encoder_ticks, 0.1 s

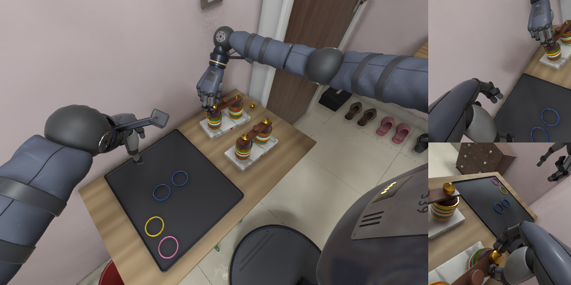R joints 66 14 -52 42 89 -91 -88, 622 -112 134, 0 0 -100, -31 95 0, 28, tips 15 25 124, 24 68 126, 6 68 126, -10 40 66, -22 39 60. L joints 92 59 -93 114 70 -57 36, 540 199 253, 0 0 -100, -90 43 0, 64, tips 15 -7 124, 24 -86 126, 6 -86 126, -10 -40 66, -21 -38 59. Torso joints 751. Base. Camera 209 222 645, 45 -35 -82, -65 -76 -3
2801,2213,1451,2524,3059,1013,1043,28,15,25,124,24,68,126,6,68,126,-10,40,66,-22,39,60,3089,2723,995,3344,2840,1401,2455,64,15,-7,124,24,-86,126,6,-86,126,-10,-40,66,-21,-38,59,751,0,0,2048

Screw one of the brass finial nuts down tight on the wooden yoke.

2801,2213,1451,2526,3058,1015,1046,25,15,28,124,24,64,126,6,65,126,-10,40,66,-22,40,59,3089,2724,995,3344,2841,1402,2454,64,14,-7,124,23,-86,126,6,-86,126,-10,-40,65,-20,-39,58,751,0,0,2048
